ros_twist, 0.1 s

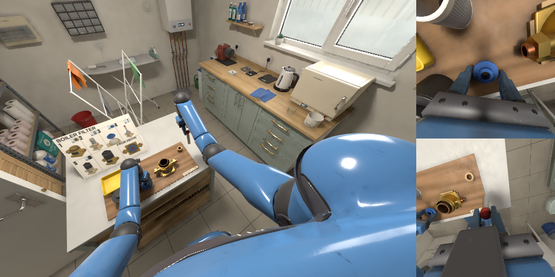R 682 -163 256, 0 0 -100, 9 -100 0, 25. L 575 176 39, 0 0 -100, -36 -93 0, 60. Base. Camera 101 -33 874, 59 -27 -76, -42 -91 0

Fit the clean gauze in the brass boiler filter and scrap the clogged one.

right_twist: {linear: {x: 0.000, y: 0.000, z: 0.000}, angular: {x: 0.00, y: 0.00, z: 0.00}}
right_gripper: {position: 0.000}
left_twist: {linear: {x: 0.005, y: -0.014, z: 0.111}, angular: {x: 0.00, y: 0.00, z: 0.00}}
left_gripper: {position: 0.078}
cmd_vel: {linear: {x: 0.000, y: 0.000}, angular: {z: 0.00}}
